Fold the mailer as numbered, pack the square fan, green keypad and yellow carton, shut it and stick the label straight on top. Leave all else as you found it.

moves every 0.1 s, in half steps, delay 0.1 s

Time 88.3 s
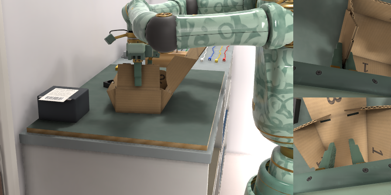C518 R497600605499600500600501493030e540544664 L494592567502599489508511599003e511541503

hold
hold
hold
hold
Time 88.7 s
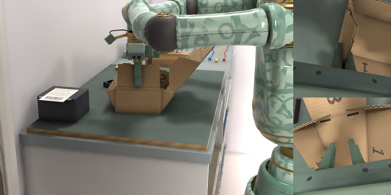C518 R497600605499600500600501493030e540544664 L494592567502599489508511599003e511541503

hold
R501474504500500498540 L506502480500500500529
R500446508 L507498462503502504535
R500434510500502500500 L505496452523502502500
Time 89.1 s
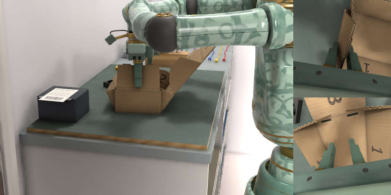C518 R497594606500600500600500493063e540541664 L494592563500599489508511599038e511541498

R502436512500502500537 L501500455544500498500
R501438516 L497506452556498495500
R500442522 L497510452558500495504
R501444528 L499514451560500494500
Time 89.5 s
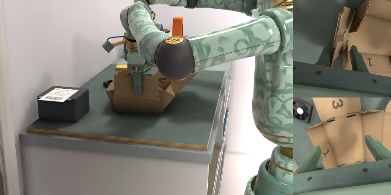C518 R497581610500600500600500492100e542532667 L494593553503596527508473596042e520555472

R502448530 L499510451556500495500
R502468520 L496480450538500497500
L494448450516500499488
R500500502 L494434456500500500500
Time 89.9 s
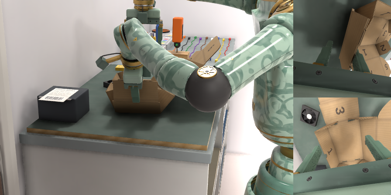C518 R497573614500600500600500492100e544527669 L493590543505585553507447584041e532562458

L489430463492500500500
L482428481475502499500
L475426499459502498500
L471426508451502499500
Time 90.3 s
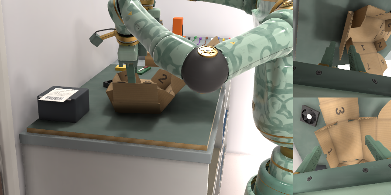C518 R497573614500600500600500492100e544527669 L490575537506590542508457590030e529551456

L473432509451502501500
L485456505469500500500
L494482501
L500498498498500500500
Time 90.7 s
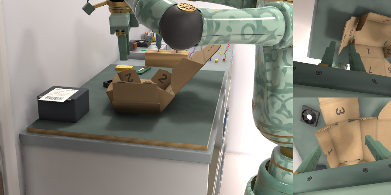C518 R497574614500600500600500492100e544527669 L485563538506599516508484598030e518532471

hold
hold
hold
R502498500
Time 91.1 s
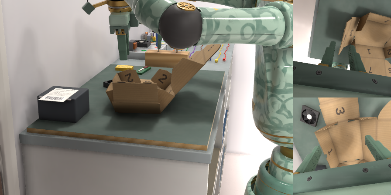C518 R497574614500600500600500492100e544527669 L485563538506599515508484598030e518532471

R504496499 L504498497
L506498499
hold
hold
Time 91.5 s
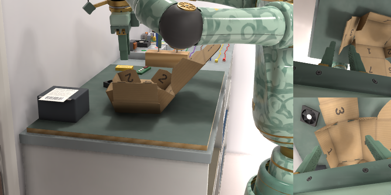C518 R498573614500600500600500492100e544527669 L486563538506599516508484598030e518532471

hold
B501494503
B502480509
B503466516
R502500508 B504458519
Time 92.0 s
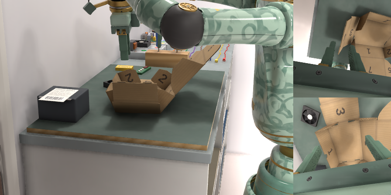C518 R497573617500600501600500494100e541527675 L486563540506599516506484598030e521532476

R501498504498500500500 B503460518
B502471514
B501487507
hold
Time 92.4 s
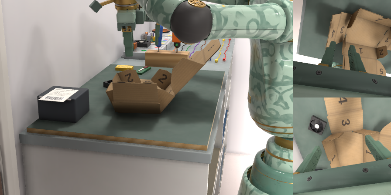C518 R495573627500600499600500499100e538527685 L489563550505599516502484599030e526532485

hold
R502500500
hold
hold
